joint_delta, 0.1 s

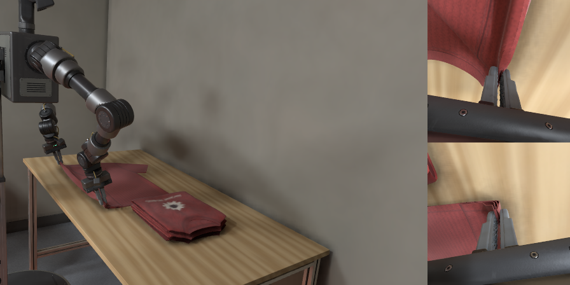R joints 44 60 -123 118 5 -56 12, 266 -347 38, 30 -1 -95, -95 1 -30, 6. L joints 49 48 -127 120 -3 -65 -153, 269 280 38, 31 0 -95, -95 0 -31, 6. Torso joints 930. Base. Camera -320 -1766 665, 62 75 -22, 78 -61 10

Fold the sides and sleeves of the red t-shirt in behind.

R475493493488550503465501 L484494474488584502442502 B500500500
